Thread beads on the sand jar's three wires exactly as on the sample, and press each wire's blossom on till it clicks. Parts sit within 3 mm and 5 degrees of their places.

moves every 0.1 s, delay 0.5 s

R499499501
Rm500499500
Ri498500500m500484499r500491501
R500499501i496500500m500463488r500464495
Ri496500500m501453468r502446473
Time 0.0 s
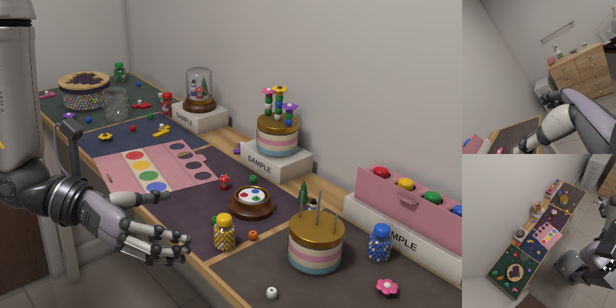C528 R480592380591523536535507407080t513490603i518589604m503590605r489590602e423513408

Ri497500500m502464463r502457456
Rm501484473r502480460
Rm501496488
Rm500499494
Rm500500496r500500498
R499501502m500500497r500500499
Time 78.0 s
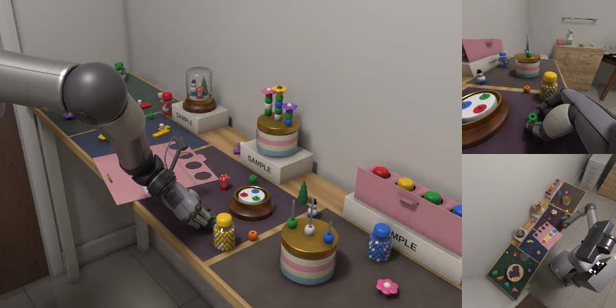C528 R489649460566571526536500407005t512526604i513550606m505537556r492534551e448566421

R540460456500487500500
R546469450500486500500
R550475446500485500500
R551479445499485499500
R552481444499485499500
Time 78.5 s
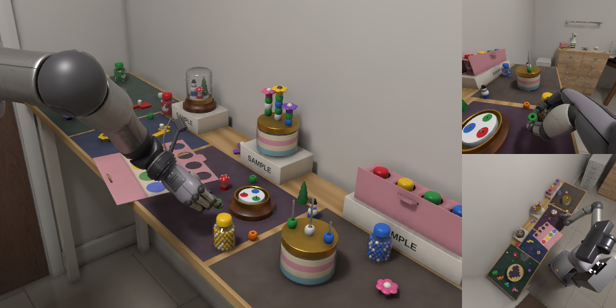C528 R491635456564571529541500409004t512526604i514550606m506537554r491535548e442558410

R551483445499486499500
R550483447500487500500
R545482452500489500500
R540483460500491499500t504515496r500501499
R533488475
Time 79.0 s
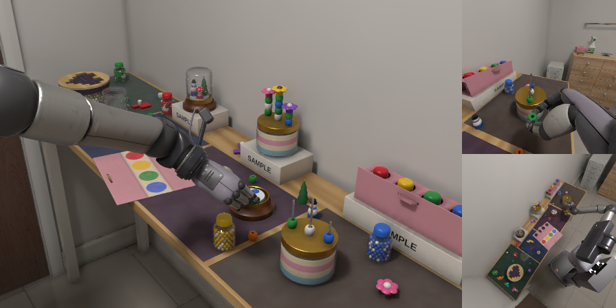C528 R509622438557571541557501418005t512526604i514550606m506538553r491536548e426558391

R527495491
R519501502500498499500
R513504507
hold
hold
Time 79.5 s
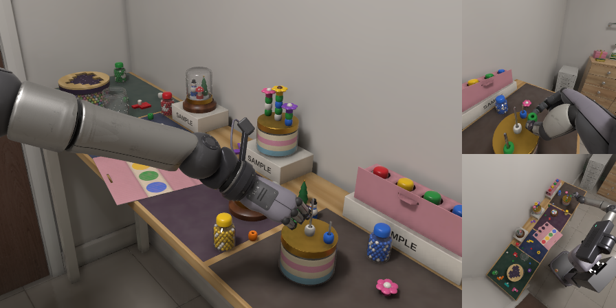C528 R529616417549571550571501429005t513526604i514550606m506538553r491536547e427554392

R500500502
hold
hold
hold
hold
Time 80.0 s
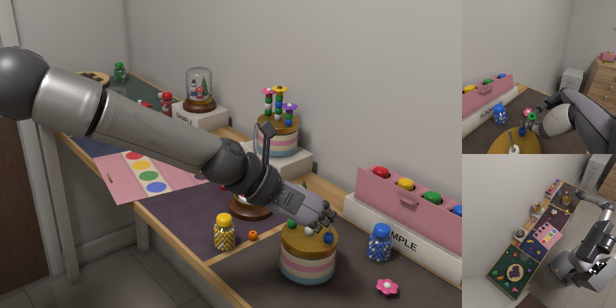C528 R536617417549571551573500431005t514526605i514550606m506538553r491536547e432553397

R503500505
R507502509
R510503512
R509503511
R506503508
R503504505
R501505503
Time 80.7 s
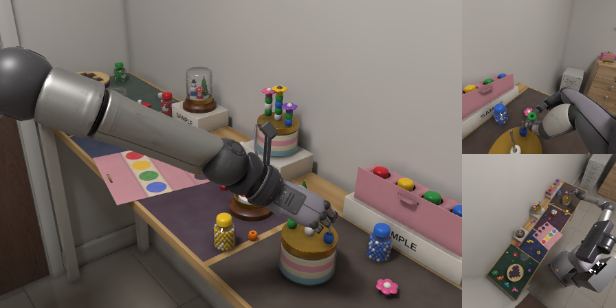C528 R536617418549571551572500431005t514526605i514550606m506538553r491536547e432554397

R500507501
R499507501
R499508500
R499509501
R499509501
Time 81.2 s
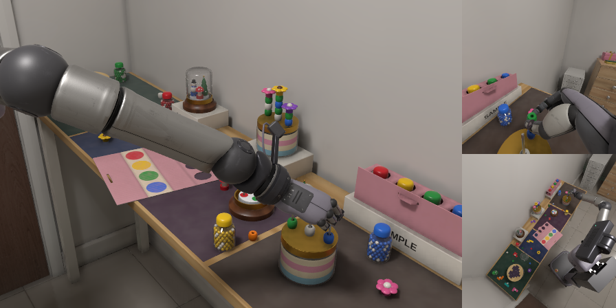C528 R540619421549571551572500431005t514526605i514550606m506538553r491536547e436555401

R499510501
R499509500
R499506500t501515495i501486495
R499504501t501512496i501489496
Rt500504499i500496499
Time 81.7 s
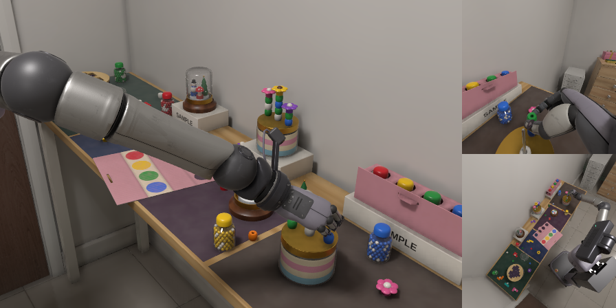C528 R540622421549571551573500431005t514526605i514550606m506538553r491536547e436557402

R499502501t500499500i501501500
Rt500498500i501502500
Rt500497500i500503500
R498497500t500496500i500504500
R497495499t499496500i499505500m500499504r500499504
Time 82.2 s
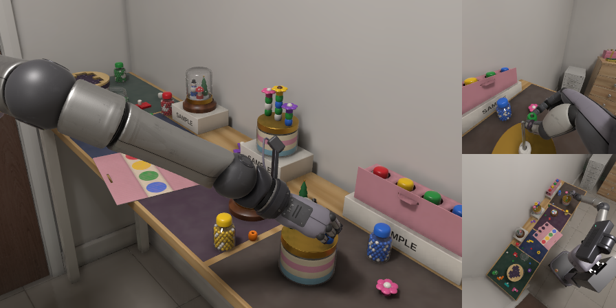C528 R540625421549571551572500431005t514526605i513550606m506538553r491536547e437559402

R494492496t499498500m500500505r500497505
R492489493t499500500m500500505r500498505
R490486491m500500505r500499504
R489485490r500500504
R490487492m500499503
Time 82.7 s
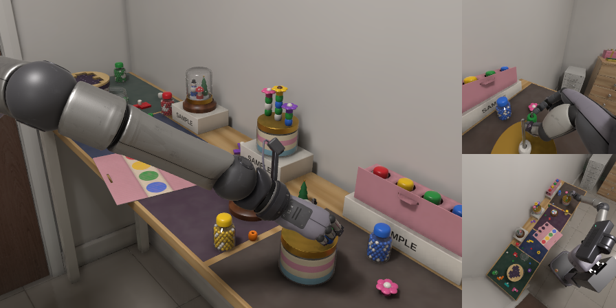C528 R540626421549571551572500431011t514522605i514554606m506538553r491536547e437559402

R491490494m500500502e490497490
R495493497e492499493
hold
hold
hold
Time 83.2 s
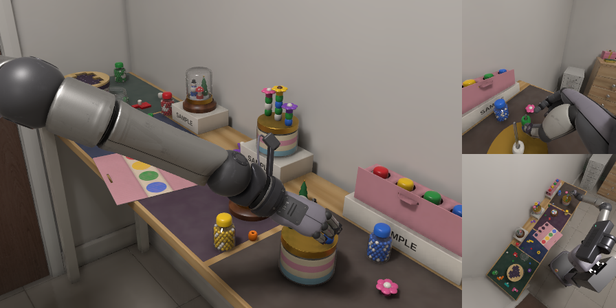C528 R537622419549571551572500431014t513521605i513558606m506537560r492534554e434557398

hold
hold
R495493503499504501500
R492486505499508501500
R487478508499515502500
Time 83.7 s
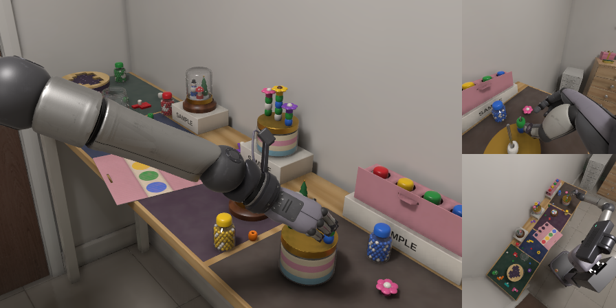C528 R536619417549571551572500431014t513521605i513558606m506537562r491534555e431556396

R484473510498520502500
R483471512498523503500
R483470513498524503500
R483471513498524504500
R484471512498525504500
R483471511498525504500
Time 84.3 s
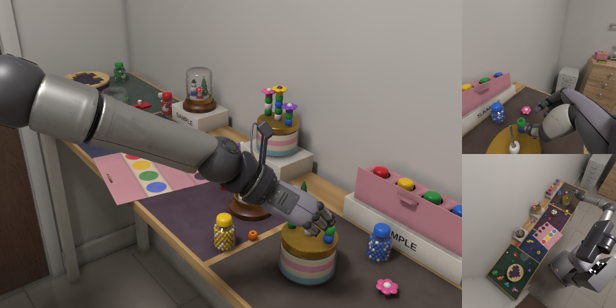C528 R533616418552572546566500424014t513521605i513558606m506537562r491534555e429554394

R483470512498525504500
R481468513498524504500
R481466514499522504500
R482468513499516503500
R484472510
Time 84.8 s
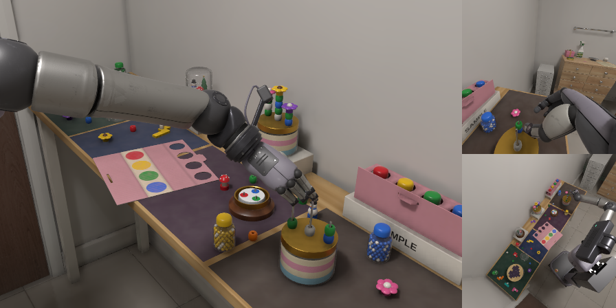C528 R528606421560575528541500409014t513521605i513558606m506537562r491534555e430549396

R489481507
hold
hold
R499498501
hold
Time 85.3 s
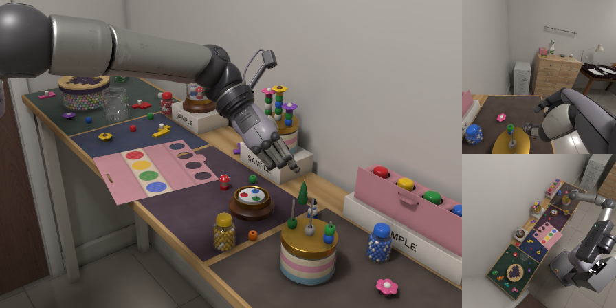C528 R521593425562579506511500401014t513521605i513558606m506537562r491534555e432540403

hold
hold
B500501504
B500502512
B499504521
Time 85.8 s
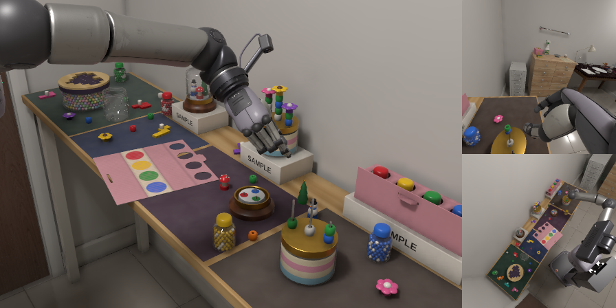C528 R519590426561579505509500400014t513521605i513558606m506537562r491534555e432539403

B499505530
B499507538
B499508546
B499509553
B498510559
B498512565
B498513571
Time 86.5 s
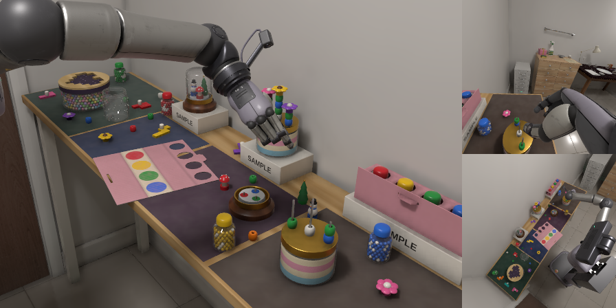C528 R521590437561579508514500401014t513521605i513558606m506537562r491534555e435539409

B498513576
B497514580
B497515582
B497515584
B497515585
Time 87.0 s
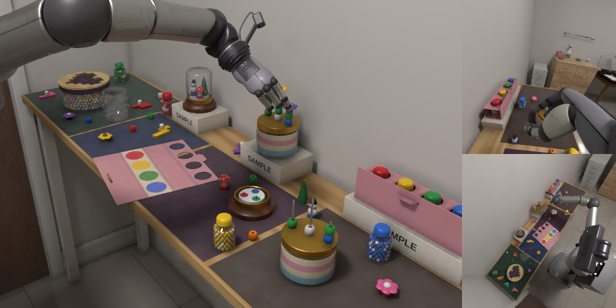C528 R522590475558579520534500406014t513521605i513558606m506537562r491534555e444539431

B497515585
B497515584
B498514582
B498514580
B498513576
